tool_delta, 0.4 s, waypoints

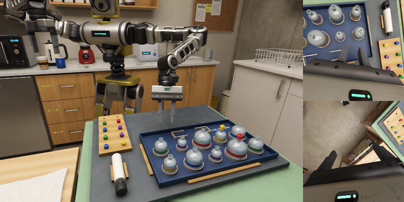R -459 78 757, 0 100 0, 94 0 -33, 110. L 54 292 526, -4 86 -50, -100 0 8, 30. Base. Camera 1207, 0 38 92, 100 0 0

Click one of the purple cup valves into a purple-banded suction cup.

R500500500 L451658500491500514500 B500500500
